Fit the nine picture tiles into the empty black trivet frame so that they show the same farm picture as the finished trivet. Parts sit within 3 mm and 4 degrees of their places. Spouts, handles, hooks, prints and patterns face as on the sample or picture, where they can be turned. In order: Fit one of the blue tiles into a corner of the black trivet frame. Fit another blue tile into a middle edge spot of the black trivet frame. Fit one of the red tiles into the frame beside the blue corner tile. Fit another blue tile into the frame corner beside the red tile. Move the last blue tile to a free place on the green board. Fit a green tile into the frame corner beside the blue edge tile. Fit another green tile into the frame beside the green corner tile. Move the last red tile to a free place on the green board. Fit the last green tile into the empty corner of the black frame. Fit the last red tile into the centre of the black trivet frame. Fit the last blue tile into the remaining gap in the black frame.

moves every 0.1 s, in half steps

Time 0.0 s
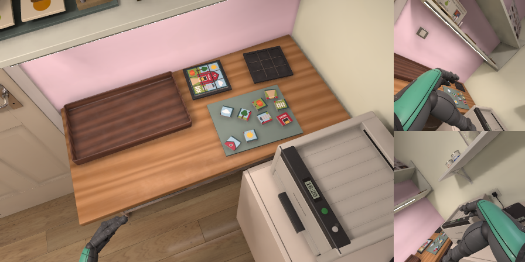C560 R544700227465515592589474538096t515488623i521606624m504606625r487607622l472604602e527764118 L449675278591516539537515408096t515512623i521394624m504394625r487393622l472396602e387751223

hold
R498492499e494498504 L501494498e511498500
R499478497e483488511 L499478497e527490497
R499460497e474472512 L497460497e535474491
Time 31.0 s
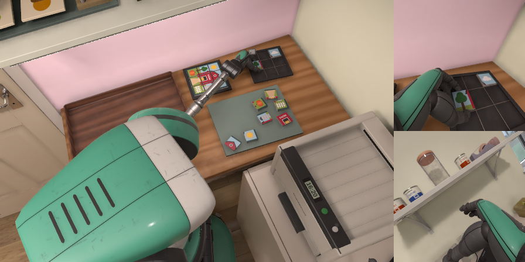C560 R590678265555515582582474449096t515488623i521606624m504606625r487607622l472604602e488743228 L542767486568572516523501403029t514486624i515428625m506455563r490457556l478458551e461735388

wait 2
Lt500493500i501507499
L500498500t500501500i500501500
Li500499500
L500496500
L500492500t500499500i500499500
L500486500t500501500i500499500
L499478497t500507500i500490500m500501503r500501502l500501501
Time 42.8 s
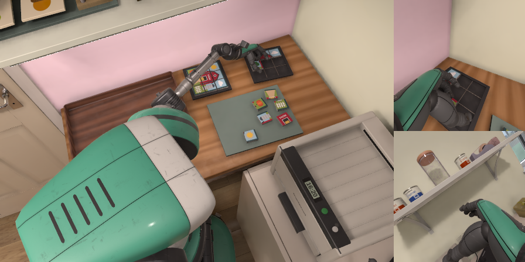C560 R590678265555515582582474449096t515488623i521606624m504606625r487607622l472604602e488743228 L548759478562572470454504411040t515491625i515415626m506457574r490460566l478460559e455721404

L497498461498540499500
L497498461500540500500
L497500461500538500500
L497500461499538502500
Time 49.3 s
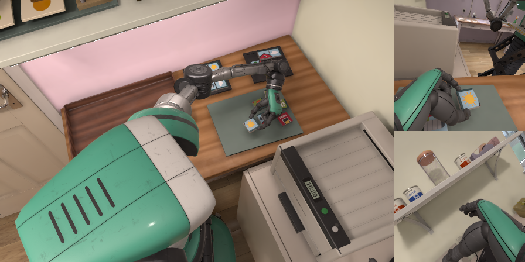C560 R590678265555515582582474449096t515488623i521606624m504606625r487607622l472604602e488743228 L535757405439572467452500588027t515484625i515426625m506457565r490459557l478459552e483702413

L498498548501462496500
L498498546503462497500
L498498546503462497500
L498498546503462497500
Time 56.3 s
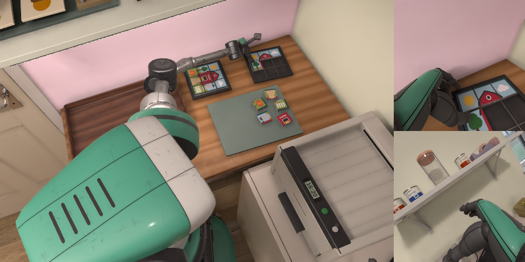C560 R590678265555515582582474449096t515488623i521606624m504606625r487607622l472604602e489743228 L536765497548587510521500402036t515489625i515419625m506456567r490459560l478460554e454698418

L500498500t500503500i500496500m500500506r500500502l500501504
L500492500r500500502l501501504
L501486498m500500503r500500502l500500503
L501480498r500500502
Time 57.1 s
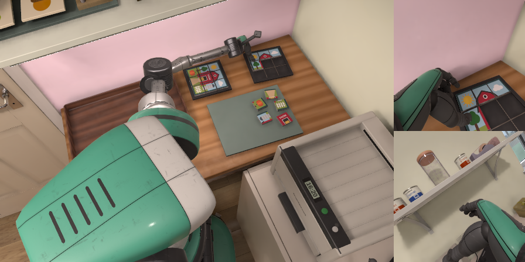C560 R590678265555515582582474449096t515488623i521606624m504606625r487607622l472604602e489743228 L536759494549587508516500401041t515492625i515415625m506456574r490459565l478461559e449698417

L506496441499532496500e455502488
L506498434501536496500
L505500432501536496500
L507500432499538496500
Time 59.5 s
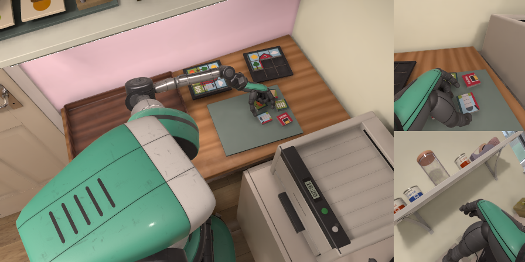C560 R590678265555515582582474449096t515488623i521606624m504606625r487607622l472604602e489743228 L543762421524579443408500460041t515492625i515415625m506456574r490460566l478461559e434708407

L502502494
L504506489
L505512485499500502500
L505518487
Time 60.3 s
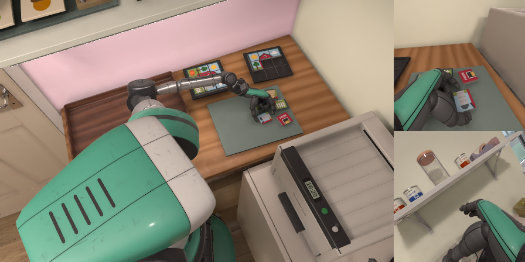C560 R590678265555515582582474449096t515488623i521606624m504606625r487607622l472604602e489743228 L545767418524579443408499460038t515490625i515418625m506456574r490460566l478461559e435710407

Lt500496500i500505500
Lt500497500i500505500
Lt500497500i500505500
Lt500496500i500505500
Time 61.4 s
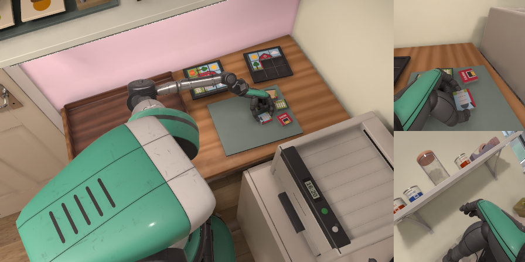C560 R590678265555515582582474449096t515488623i521606624m504606625r487607622l472604602e489743228 L545767418524579443408499460028t515484624i515427625m506456571r490460563l479461556e435710407

L499480497m500500497l501499498
L496476499500502500500m500500497r500500497l500499498
L490476503500506500500
L481478506500512500500i501513498m500500497r500499497l500500498
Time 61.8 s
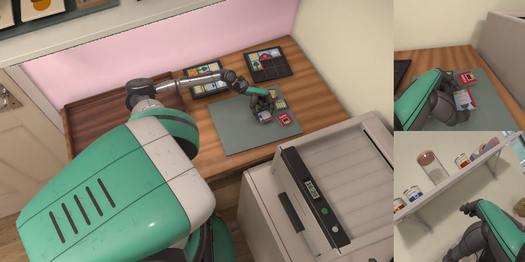C560 R590678265555515582582474449096t515488623i521606624m504606625r487607622l472604602e489743228 L544763418523579443408499462028t515484624i515427625m506456567r490460560l479460554e434709407

L463486508498522499500e494496498
L447494513500530500500m500500497r500499498l500499498
L437498516500536500500
L435502515500538500500
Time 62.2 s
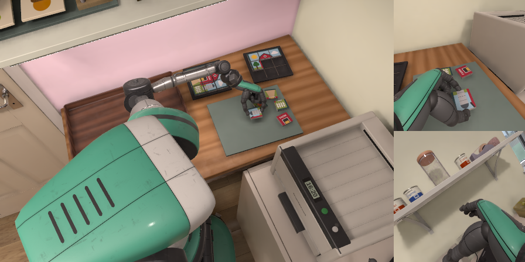C560 R590678265555515582582474449096t515488623i521606624m504606625r487607622l472604602e488743228 L533761420511579439402499481028t515484624i515427625m506456564r490459557l478459552e433708406

L435504515500538500500m500499499r499499499l500499499
L435508515500538500500
L435510515500538500500
L437512516500538500500r500498499e515486516
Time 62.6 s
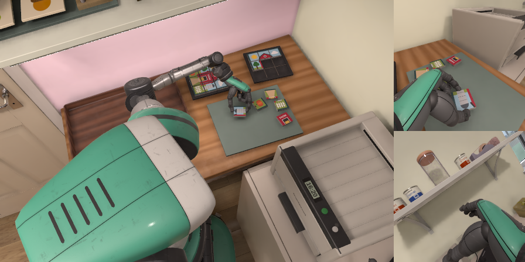C560 R590678265555515582582474449096t515488623i521606624m504606625r487607622l472604602e488743228 L519763423495579439400500508028t515484624i515427625m506455563r490458556l478458551e434708407

L445514512500534500500
L456512510500528500500
L473510505500518500500
L486506503501508503500
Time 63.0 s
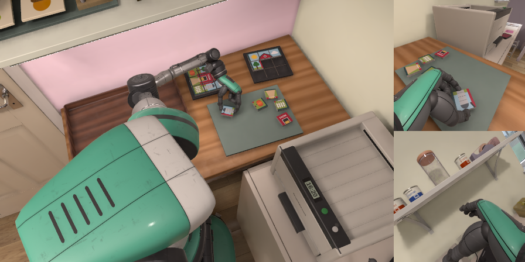C560 R590678265555515582582474449096t515488623i521606624m504606625r487607622l472604602e488743228 L509765426483579441404501528028t515484624i515427625m506455563r490457556l478458551e437706409

L493506502
L498508499
L500508500500502500500
L500506500
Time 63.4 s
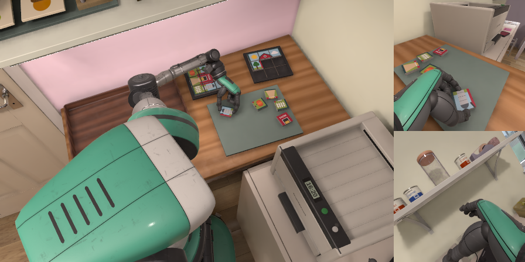C560 R590678265555515582582474449096t515488623i521606624m504606625r487607622l472604602e488743228 L508767426482579441404499529028t515484624i515427625m506455563r490457556l478458551e437706410

hold
hold
hold
L500498500t500493499i501507499
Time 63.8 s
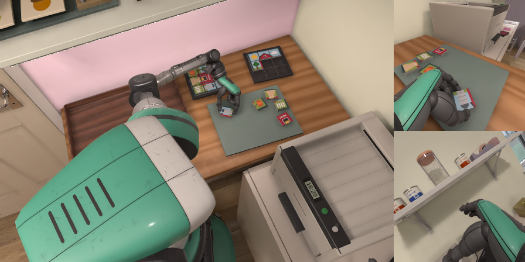C560 R590678265555515582582474449096t515488623i521606624m504606625r487607622l472604602e488743228 L508767426481579441404499530028t515484624i515426625m506455563r490457556l478458551e438707410

Lt500501500i500501500
L500498500i500499500
L500496500
L500492500t501500500i500499500
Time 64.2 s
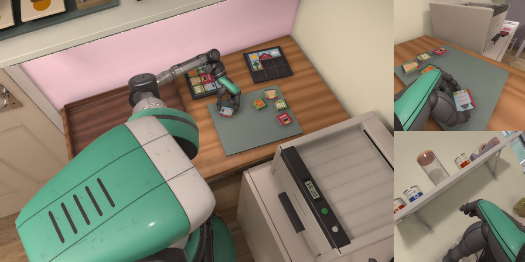C560 R590678265555515582582474449096t515488623i521606624m504606625r487607622l472604602e488743228 L508767426481579441404499530031t515486624i515425626m506455563r490457556l478458551e437706410

L500488500t500501500i500499500
L501480498500498500500t500507500i500490500m500501503r500501502l500501501
L501472498i500490500m500501506r500504504l501502505
L502470501500494500500t500504500m500502507r500501505l500501503
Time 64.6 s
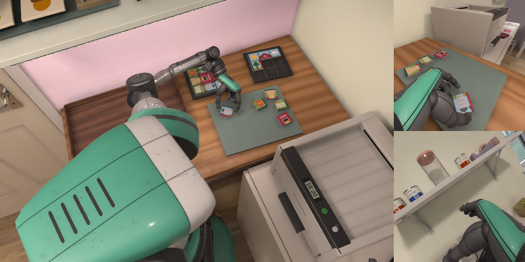C560 R590678265555515582582474449096t515488623i521606624m504606625r487607622l472604602e488743228 L508762426482579441404499528041t515492624i515416626m506456567r490459559l478460554e436706410

L504472501503488499500m500501507r500501503l501501505
L506482502503480499500m500500505r500499504l501501504
L510490501504472499500e466502482
L512496502506466500500r500499503l500501502e461502478
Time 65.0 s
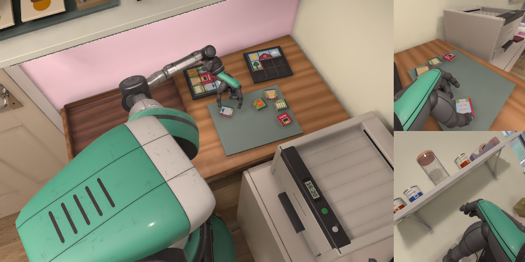C560 R590678265555515582582474449096t515488623i521606624m504606625r487607622l472604602e488743228 L510759426492581442401499512041t515492624i515415626m506456573r490459563l479461558e430706407

L512498502507462498500m500500501r500500502l500500502e459504473
L512498502507462498500e462508469
L512498502506464500500r500501501e469520463
L512500502506464500500r500501501e474528461
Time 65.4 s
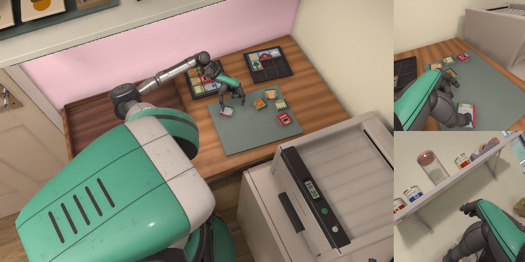C560 R590678265555515582582474449096t515488623i521606624m504606625r487607622l472604602e489743228 L513759427506583445401499488041t515492624i515415626m506457574r490459565l479461560e423708401

L514498503506462500500
L513498500506462502500e474512467
L513498500506462502500e481520464
L515500501508464503500e483520464
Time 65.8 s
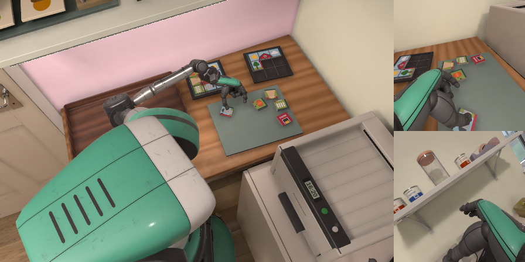C560 R590678265555515582582474449096t515488623i521606624m504606625r487607622l472604602e489743228 L517759428521586454409499458041t515492624i515415626m506457574r490460566l479461560e418712393

L515500501508464503500e484510473
L515500501506462502500e490518469
L515500501505462504500e497526467
L515500499505462504500e501522475
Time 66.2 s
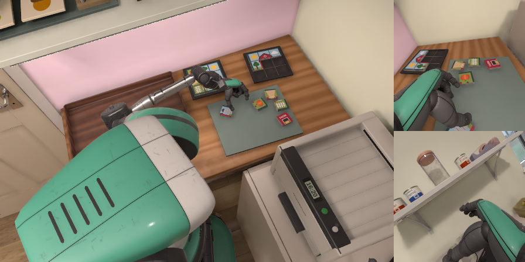C560 R590678265555515582582474449096t515488623i521606624m504606625r487607622l472604602e488743228 L520759429530589465424500435041t515492624i515415626m506457574r490460566l479461560e416716387

L515500499504464506500e502520482
L515500501504464506500
L515500501504462506500
L515500499504462506500
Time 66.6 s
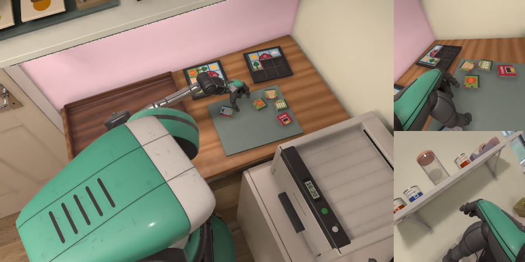C560 R590678265555515582582474449096t515488623i521606624m504606625r487607622l472604602e489743228 L524759429534591477445500417041t515492624i515415626m506457574r490460566l479461560e417721382

L517500500504462506500
L516498502504462508500
L516498502504462508500
L516498502504464508500
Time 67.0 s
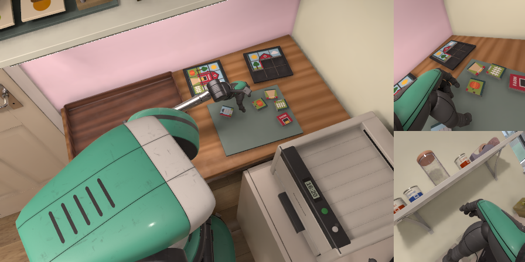C560 R590678265555515582582474449096t515488623i521606624m504606625r487607622l472604602e489743228 L527759430535593488467500406041t515492624i515415626m506457574r490460566l479461560e424729379

L516500502502464507500
L517500500502462507500
L519500500502462507500
L518500502501464509500
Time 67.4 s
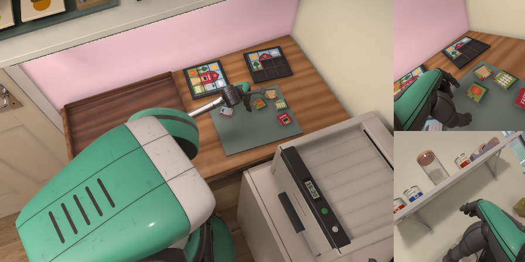C560 R590678265555515582582474449096t515488623i521606624m504606625r487607622l472604602e489743228 L530759430532595498494500400041t515492624i515415626m506457574r490460566l479461560e435735379

L518500502499464508500e559514515
L518502502499462508500
L518504502499462508500
L516506502497464508500
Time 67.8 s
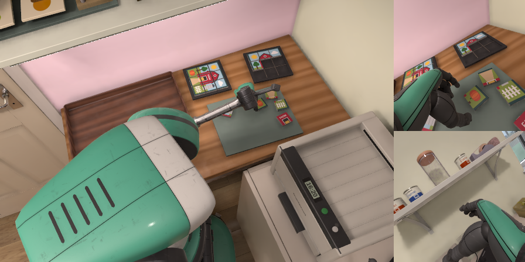C560 R590678265555515582582474449096t515488623i521606624m504606625r487607622l472604602e488743228 L534759431525596507524500403041t515492624i515415626m506457574r490460566l479461560e448738381

L516506502498464506500
L515506501498468506500
L513506500498476506500
L508506501499484504500
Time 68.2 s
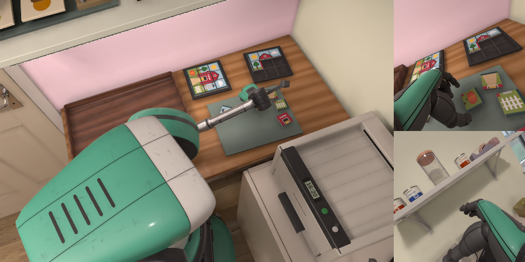C560 R590678265555515582582474449096t515488623i521606624m504606625r487607622l472604602e488743228 L537761431520597510544500410041t515492624i515415626m506457574r490460566l479461560e460740380

L504504501
L502502501500498500500
L500500500
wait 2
L506500502t500501500
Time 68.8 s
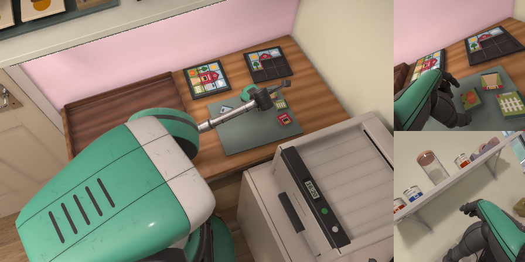C560 R590678265555515582582474449096t515488623i521606624m504606625r487607622l472604602e488743228 L538761431520598510546500411041t515492624i515415626m506457574r490460566l479461560e462740380

L509502505
L513506507500498500500
L514508507
L513510507
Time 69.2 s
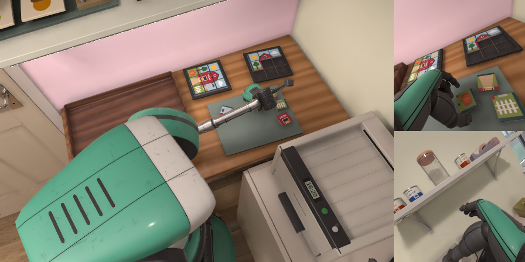C560 R590678265555515582582474449096t515488623i521606624m504606625r487607622l472604602e488743228 L540762433519598511547500412042t515492624i515415626m506457574r490460566l479461560e464739381

L507510505
L504510501
L501510498
L500508500
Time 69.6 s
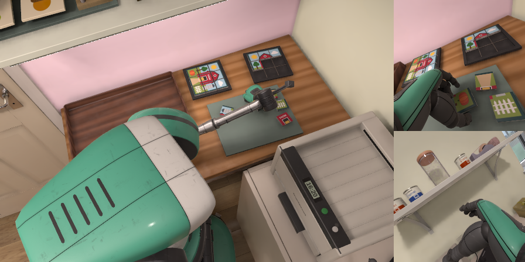C560 R590678265555515582582474449096t515488623i521606624m504606625r487607622l472604602e488743228 L541765433519598511547500412042t515492624i515415626m506457574r490460566l479461560e465740380

L500504500
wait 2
L500500500
L500502500
hold
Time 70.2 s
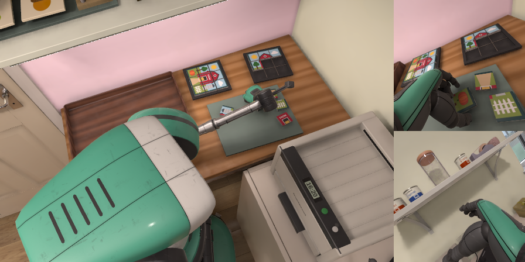C560 R590678265555515582582474449096t515488623i521606624m504606625r487607622l472604602e488743228 L541765433519598511547500412042t515492624i515415626m506457574r490460566l479461560e465740380

L500502500
L500502500
L498504499e496498505
L498504499
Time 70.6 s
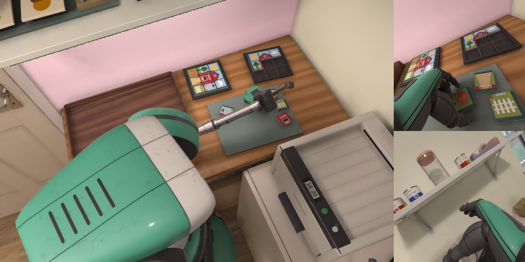C560 R590678265555515582582474449096t515488623i521606624m504606625r487607622l472604602e488743228 L541766433520597511547500412042t515492624i515415626m506457574r490460566l479461560e465740380

hold
L500502500
L500504500
hold
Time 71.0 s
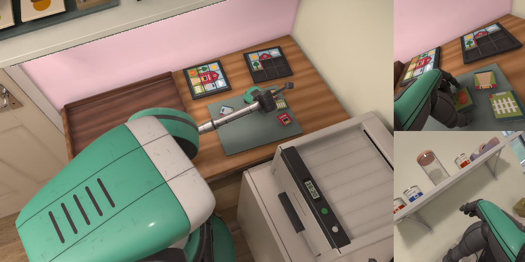C560 R590678265555515582582474449096t515488623i521606624m504606625r487607622l472604602e488743228 L541767433520597511547500411042t515492624i515415626m506457574r490460566l479461560e464740380

L500502500
L500502500
L500504500
L500500500
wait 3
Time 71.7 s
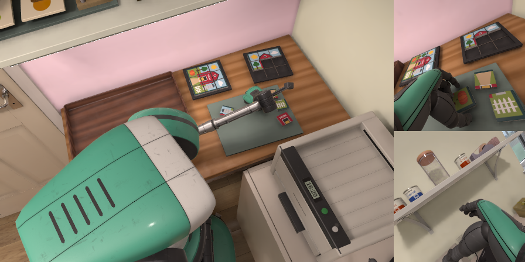C560 R590678265555515582582474449096t515488623i521606624m504606625r487607622l472604602e488743228 L541767433520598510547500411042t515493624i515415626m506457574r490460566l479461560e464740380

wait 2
L502498501t500498500
L502496501t500495500i500504500
L502496501
Lt500495500i500504500
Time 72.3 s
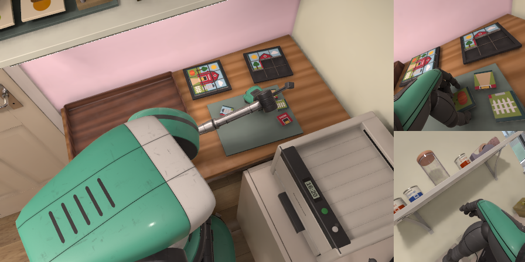C560 R590678265555515582582474449096t515488623i521606624m504606625r487607622l472604602e488743228 L541767433519598511547500412037t515489624i515417626m506457574r490460566l479461560e465739381

L500500500498500499500t500496500i500505500
Lt500496500i500505500
Lt500497500i500505500
Lt500496500i500506500
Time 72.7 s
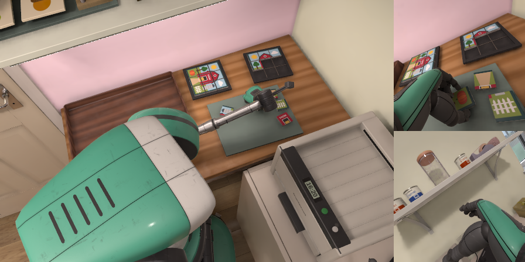C560 R590678265555515582582474449096t515488623i521606624m504606625r487607622l472604602e488743228 L541767433520598510547499412029t515485624i515423626m506457574r490460566l479461560e465740380

Li500506500
Lt501499500i501503500
Lt501493500i501507499m500500499r500500499l500500498
Lt501488499i502511498m500500497r500500497
Lt500486498i501512497l501500497
Lt500485497i501514497m500500497r500500497
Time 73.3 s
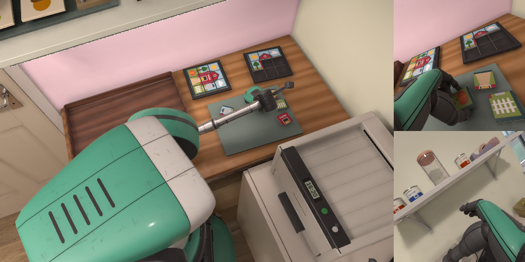C560 R590678265555515582582474449096t515488623i521606624m504606625r487607622l472604602e488743228 L541767433520598510547499412027t515484625i515426625m506457572r490460563l479461558e465740380

Lm500500497r500500497l501499497
Lt501486498m500500497
Lm500500497r500500497l500500498
L500498500m500500497l500500498
L500492500m500500497r500499497l500500498
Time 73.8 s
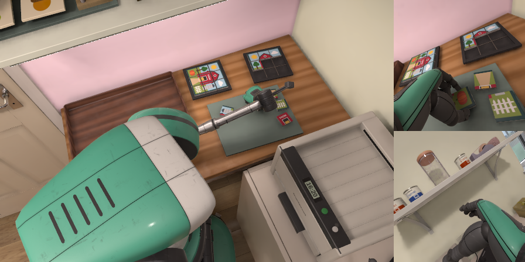C560 R590678265555515582582474449096t515488623i521606624m504606625r487607622l472604602e488743228 L541767433520598510547499412027t515483624i515426625m507456567r490460559l479460554e465740380

L500484500
L500476500t501485498m500500497l500499498
L500470500500502500500m500499498r499499498
L501468504500506500500
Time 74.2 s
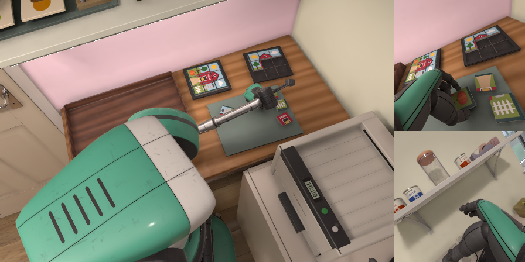C560 R590678265555515582582474449096t515488623i521606624m504606625r487607622l472604602e488743228 L541763433520598510546499411027t515483624i515426625m507456564r490459557l478459552e465739381

L500470511500512500500
L502480518500522500500
L502490524500530500500t501486498m500499499r500499499l500499499
L501496528501534498500
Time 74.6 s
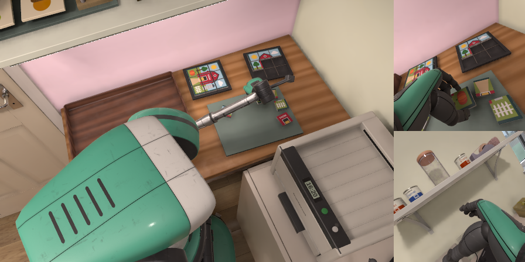C560 R590678265555515582582474449096t515488623i521606624m504606625r487607622l472604602e488743228 L542758436521598507535499406027t515483624i515426625m507455563r490458556l478459551e463738384

L502496530501538498500
L502498530500538500500e464484523
L502500530502538501500
L502500530501538498500
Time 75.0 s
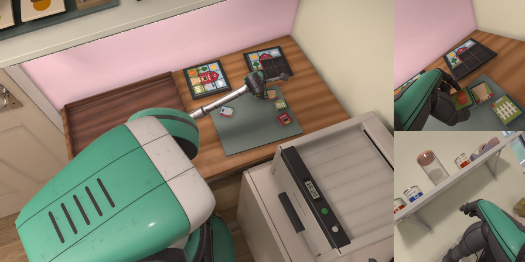C560 R590678265555515582582474449096t515488623i521606624m504606625r487607622l472604602e488743228 L542758443522598501505500400028t515483624i515426625m506455563r490457555l478458551e456734389

L502498530501538498500
L502498530501538498500
L502498530500538500500
L504498531500536500500
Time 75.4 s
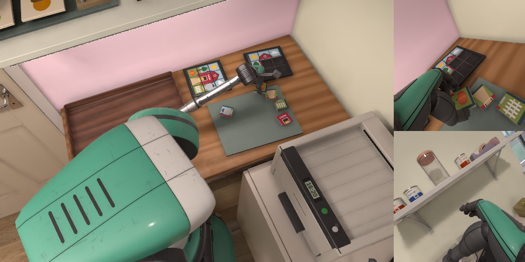C560 R590678265555515582582474449096t515488623i521606624m504606625r487607622l472604602e488743228 L543758449521598494477499403028t515483624i515426625m506455563r490457555l478458551e451731393

L504498531501536498500
L503498529501538498500
L503498529501538498500
L504498531502538501500
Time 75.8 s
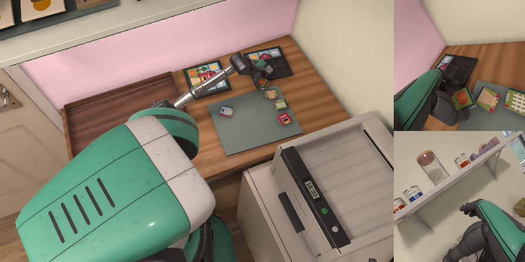C560 R590678265555515582582474449096t515488623i521606624m504606625r487607622l472604602e488743228 L544758455520597489451500413028t515483624i515426625m506455563r490457555l478458551e450727398

L504498531502538501500
L503498529500538500500
L503498529501536498500
L504498531501536498500
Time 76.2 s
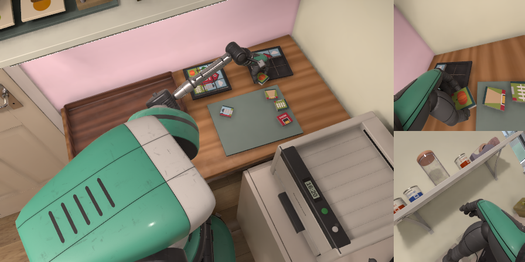C560 R590678265555515582582474449096t515488623i521606624m504606625r487607622l472604602e488743228 L545758461516597484429500430028t515483624i515426625m506455563r490457555l478458551e451721404

L504500531500538500500
L503502529500538500500
L503506529500538500500
L503510529502538501500
